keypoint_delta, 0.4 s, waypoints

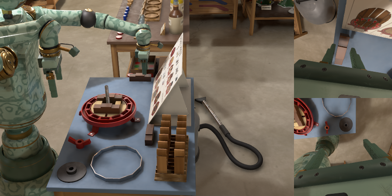R -347 733 1269, 0 100 0, 4 0 -100, 110. L -57 1052 1943, 0 100 0, -11 0 -99, 42. Base. Camera 1915, -2 53 85, 100 4 0

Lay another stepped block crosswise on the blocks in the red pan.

R500501499 L500538499501500501499500501
